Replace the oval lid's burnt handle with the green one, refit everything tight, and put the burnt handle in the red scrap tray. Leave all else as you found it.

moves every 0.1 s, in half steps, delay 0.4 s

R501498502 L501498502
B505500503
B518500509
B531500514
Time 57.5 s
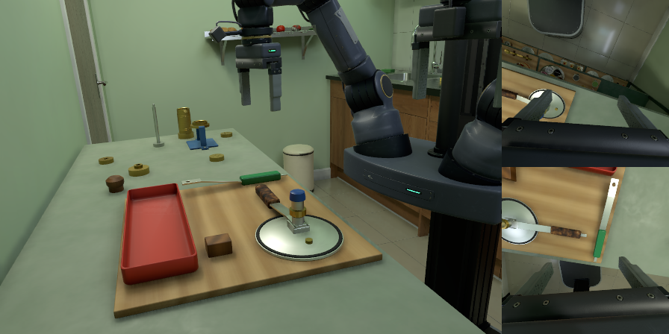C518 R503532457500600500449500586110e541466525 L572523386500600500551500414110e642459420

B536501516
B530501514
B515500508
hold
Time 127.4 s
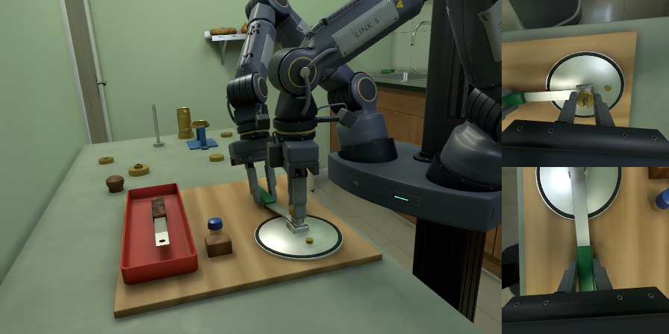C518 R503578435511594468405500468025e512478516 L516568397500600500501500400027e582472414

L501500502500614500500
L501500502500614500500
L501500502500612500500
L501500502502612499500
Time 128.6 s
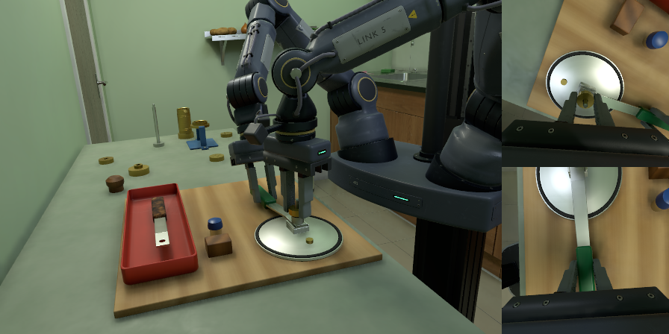C518 R503578435511594468405500468025e512478516 L515569397500600500447500585027e588479395

L501498502500500500500
hold
hold
hold
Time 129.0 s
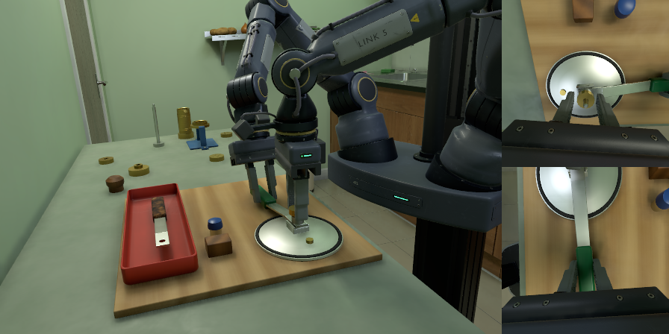C518 R503578435511594468405500468025e512478516 L516569397500600500484500599036e589481392

L501500502500452500500
L501500502500404500500
L501498502500386500500
L501498502500386500500
L502498499498386501500
L502498499498388501500e489484533
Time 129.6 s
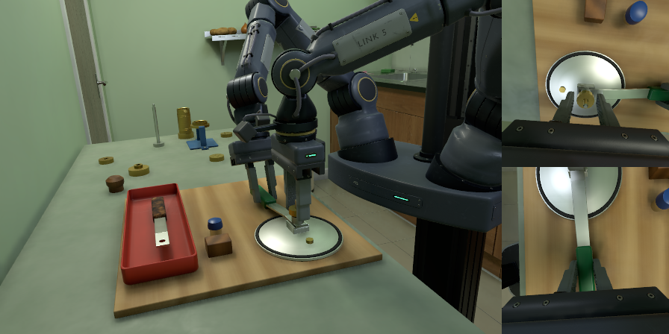C518 R503578435511594468405500468025e512478516 L516569397500600500471500596037e588481393

L501498502500388500500
L501498502500388500500
L501498502500386500500
L503498500500388500500
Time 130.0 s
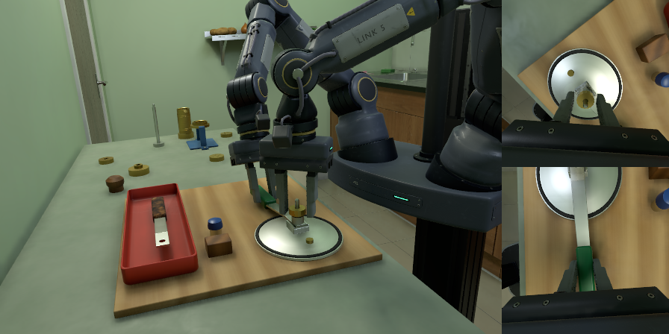C518 R503578435511594468405500468025e512478516 L516569397500600500404500529037e587477398

L503498500500386500500
L503500500500386500500
L501500502500386500500
L501500502500388500500
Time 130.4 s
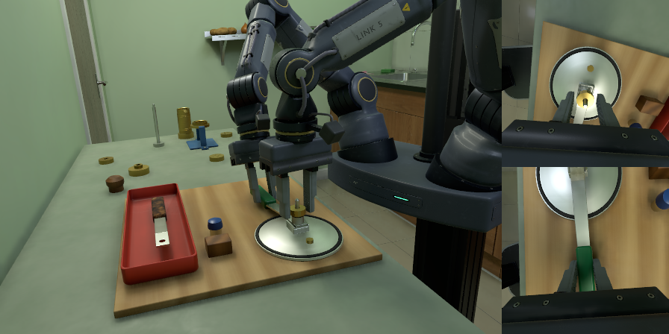C518 R503578435511594468405500468025e512478516 L515569398500600500415500447037e585474405

L501498502500388500500
L503498500500388500500
L502498499500388500500
L502500499500388500500
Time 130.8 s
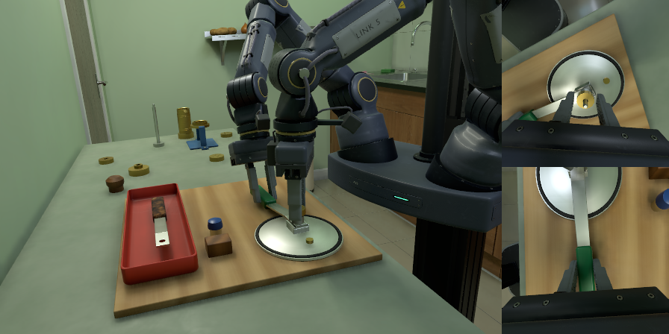C518 R503578435511594468405500468025e512478516 L516569398500600500485500401037e583472411

L501498502500388500500
L501498502500386500500e482500540
L501498502500386500500
L501500502500386500500
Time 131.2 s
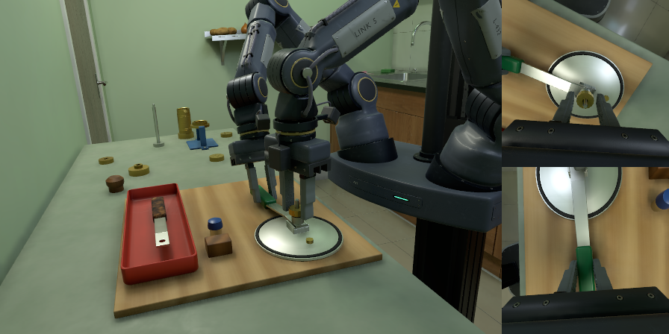C518 R503578435511594468405500468025e512478516 L516569397500600500565500424037e581471418

L503500500500388500500
L503498500500386500500
L503498500500386500500
L503500500498386501500
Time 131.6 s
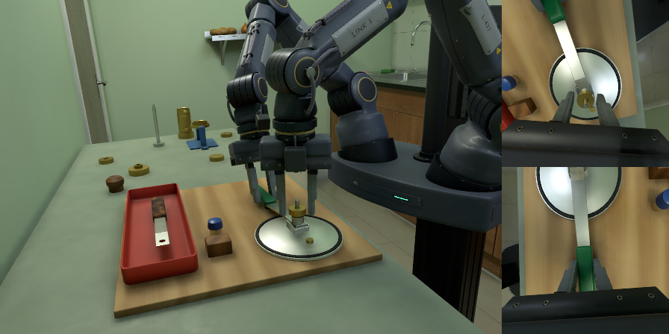C518 R503578435511594468405500468025e512478516 L515569398500600500599500490037e577471426

L503500500500388500500
L500498500500388500500
L500498500500388500500
L503500500500396500463
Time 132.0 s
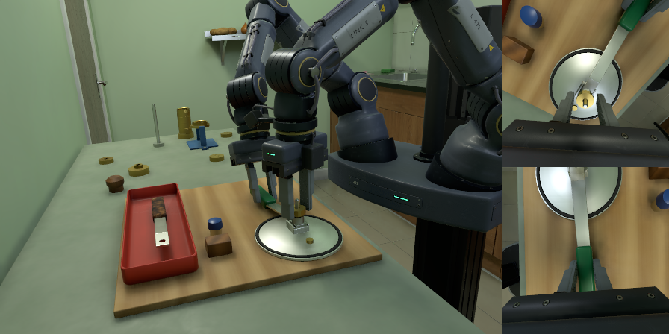C518 R503578435511594468405500468025e512478516 L515569398500600501572500569037e574472434

L503500500500438500500
L503498500500480500500
hold
L501498502500500500500
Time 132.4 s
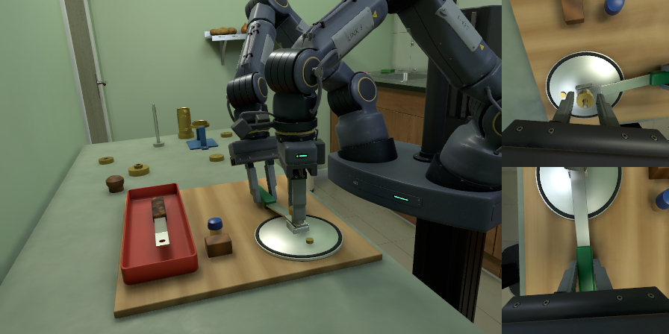C518 R503578435511594468405500468025e512478516 L515569398500600500485500599037e570475442

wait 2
L501498502500548500500
L503498500500596500500
L502498499500612500500
L502498499500614500500
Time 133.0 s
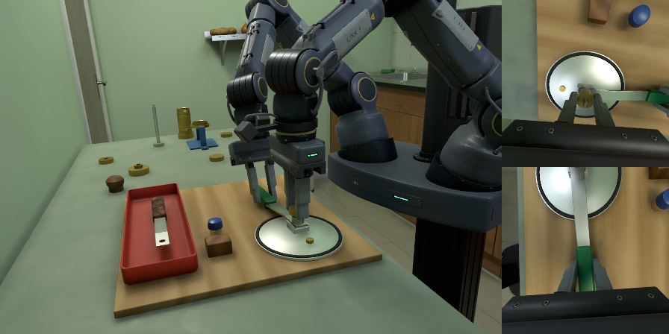C518 R503578435511594468405500468025e512478516 L516569398500600500467500594027e569476445

L502498499500614500500e515490467
L503498500501612502500
L503498500501614502500
L503498500500612500500
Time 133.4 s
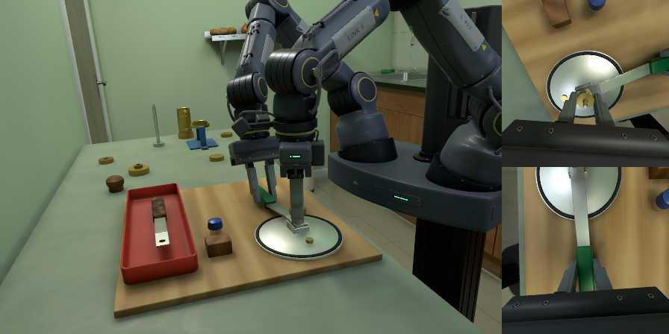C518 R503578435511594468405500468025e512478516 L516569398500600500512500599027e571474439

L500498500500614500500
L500498500500614500500
L501498502500614500500
L503498500500614500500
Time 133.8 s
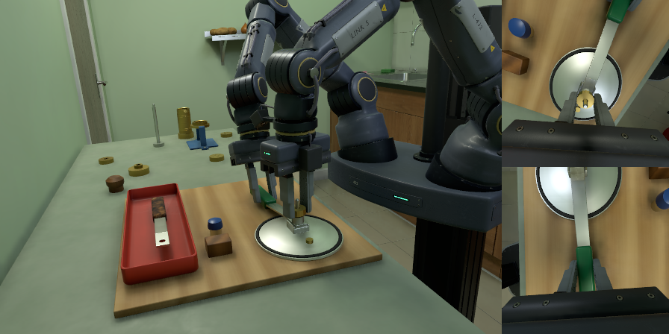C518 R503578435511594468405500468025e512478516 L516569398500600500588500547027e575471431

L503500500502612499500
L503498500502614499500
L501498502500614500500
L501500502500614500500
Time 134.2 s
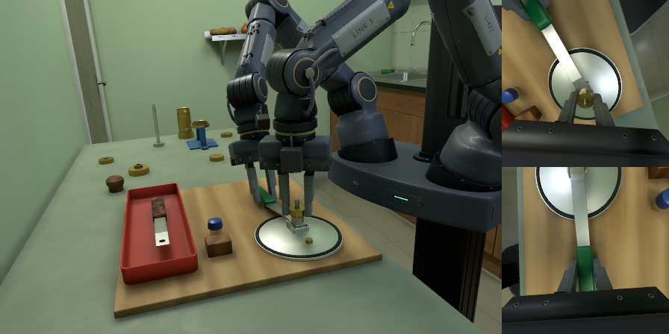C518 R503578435511594468405500468025e512478516 L515569398500600500593500462027e579471423

L501500502500616500500
L501500502500616500500
L503500500500612500500
L503500500500612500500e505510476
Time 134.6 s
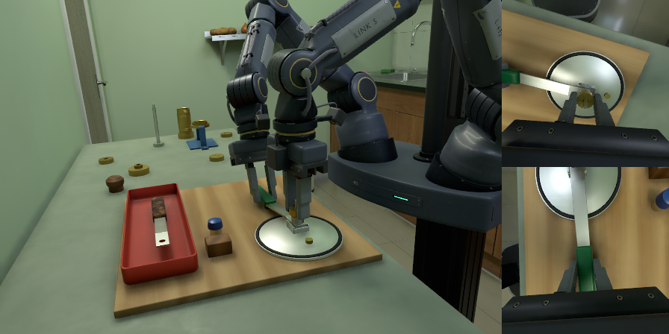C518 R503578435511594468405500468025e512478516 L516569398500600500533500406027e581471416

L503500500500614500500
L501500502502614499500
L501500502502614499500
L501500502500612500500
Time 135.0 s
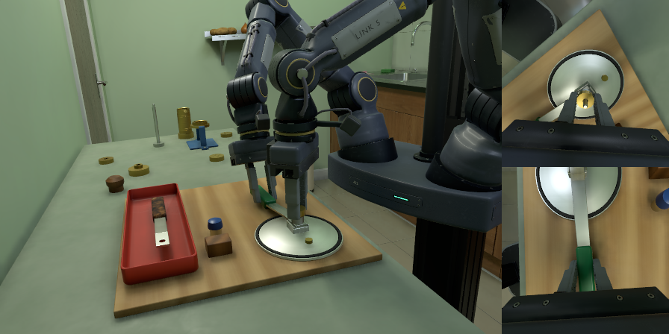C518 R503578435511594468405500468025e512478516 L516569398500600500458500409027e584473409

L503500500500616500500
L503500500500614500500
L501500502500612500500
L501500502500612500500
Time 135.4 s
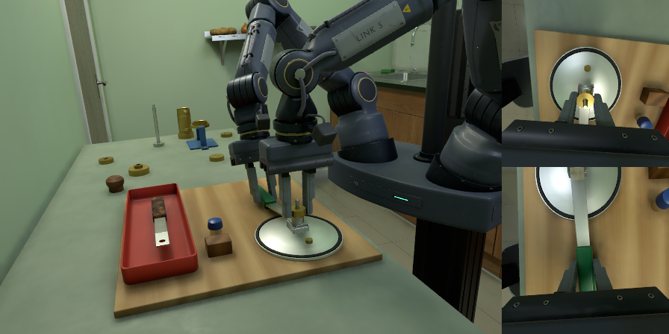C518 R503578435511594468405500468025e512478516 L516569398500600500404500471027e586475403

L501500502500612500500
L501500502500606500510
L500498500500566500500
L500498500500524500500
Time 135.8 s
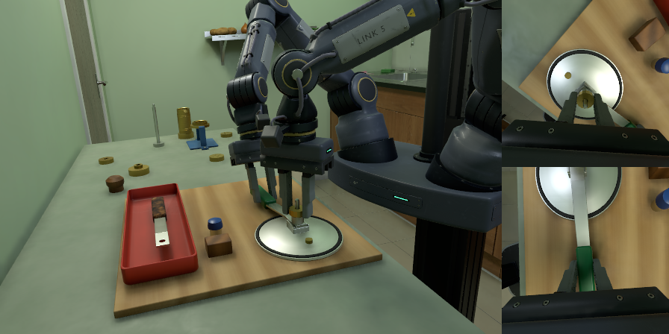C518 R503578435511594468405500468025e512478516 L516569398500600500423500564027e587478397

L503498500500504500500
hold
L501500502
hold
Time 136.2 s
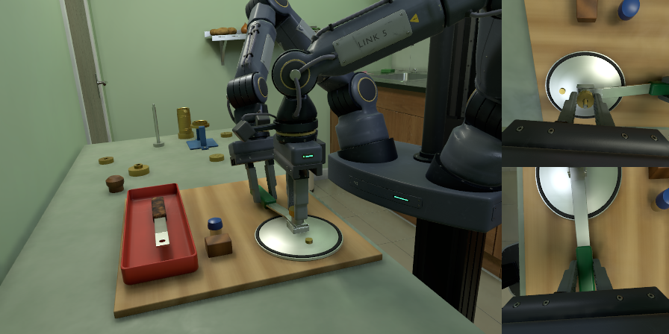C518 R503578435511594468405500468025e512478516 L515569398500600500482500598027e588481392

hold
hold
L503498500500458500500
L503498500500418500500
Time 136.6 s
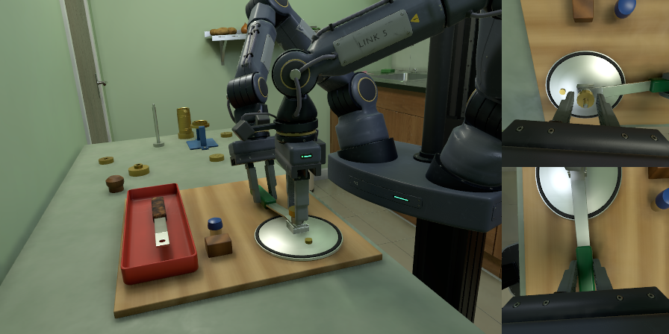C518 R503578435511594468405500468025e512478516 L516569397500600500484500599037e589481392

L501498502500402500500
L501498502500402500500
L500498500500400500500
L500498500500402500500
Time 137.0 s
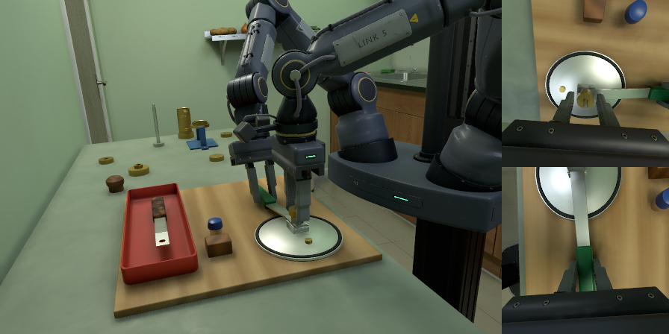C518 R503578435511594468405500468025e512478516 L516569397500600500463500593037e588481393

L501498502500400500500
L501498502500406500500
L503498500500444500500
hold
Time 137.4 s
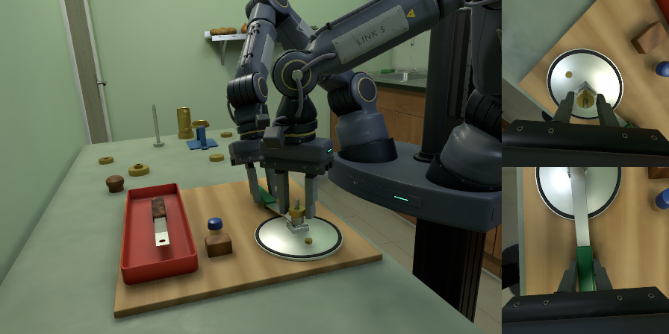C518 R503578435511594468405500468025e512478516 L515569397500600500410500544037e587478398

L501500502
L501500502500500500463
hold
hold
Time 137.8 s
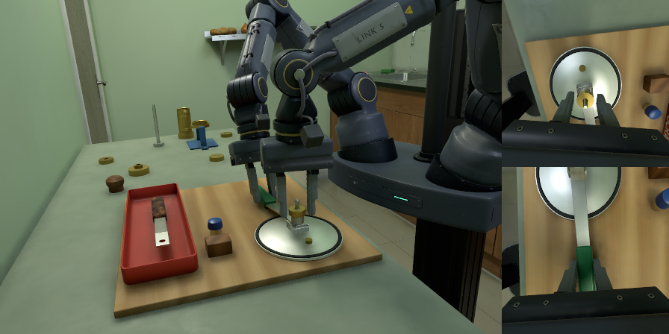C518 R503578435511594468405500468025e512478516 L515569397500600500400500492037e586476402

hold
hold
hold
hold
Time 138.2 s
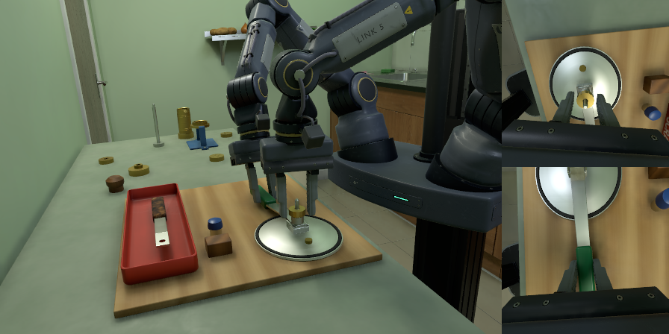C518 R503578435511594468405500468025e512478516 L515569398500600500400500491037e586476402

hold
L501498502498548501500
L501498502498594501500
L501498502500608500500
L501498502500610500500
L500500500500608500500
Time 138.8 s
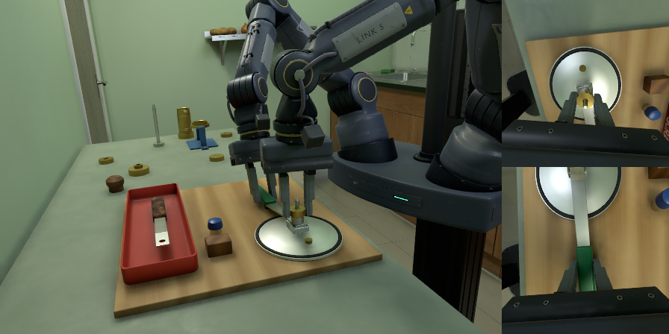C518 R503578435511594468405500468025e512478516 L515569398500600500400500496027e586476402

L501500502500608500500
L501500502500594500500
L501500502500576500500
L501498502500544500500
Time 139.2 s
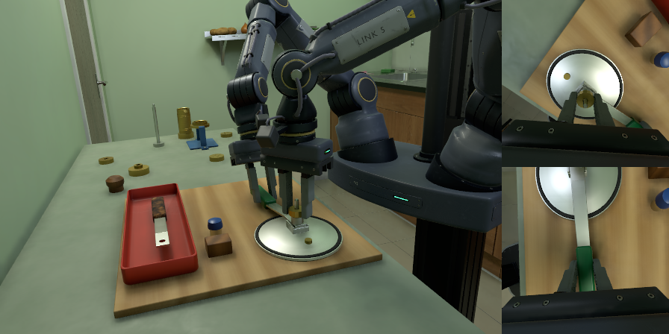C518 R503578435511594468405500468025e512478516 L515569398500600500421500561027e587479397

hold
hold
R503500500500498500523 L501498502500502500517
hold
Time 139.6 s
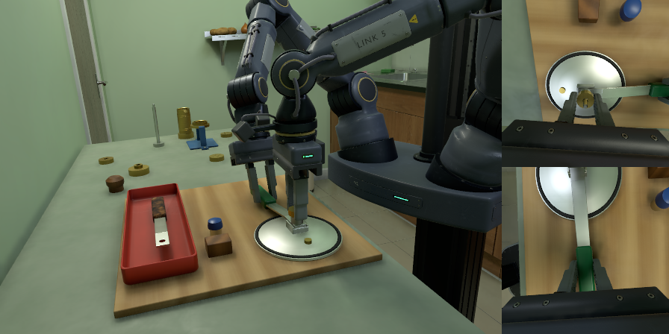C518 R503578435511594468405500468025e512478516 L515569397500600500481500598027e588482392

hold
hold
hold
R500500500
R500496500 L503496500
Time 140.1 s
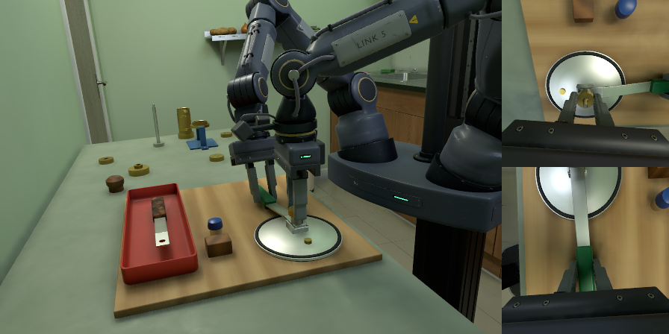C518 R503578435511594468405500468025e512478516 L515569397500600500484500599026e588482392

R501478502 L503480500
R502458503 L498462501500498500500
R499434508 L481450504500490500500
R495420516 L460450509500480500500
